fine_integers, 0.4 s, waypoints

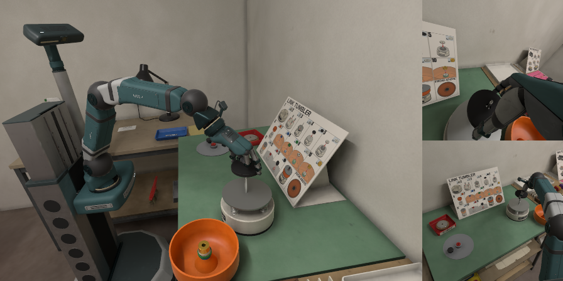R 635 -302 202, 25 19 -95, 60 -80 0, 58, tips 15 -4 125, 15 94 126, 6 44 63. Camera 519 -873 575, 3 90 -44, 99 -7 -8
63464,-30190,20232,-28501,-9523,-4614,5800,1473,-419,12512,1510,9360,12584,618,4402,6328

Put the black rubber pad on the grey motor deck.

63497,-30207,18730,-28499,-9518,-4604,4341,1490,1011,12703,1568,7972,12673,615,4404,6318
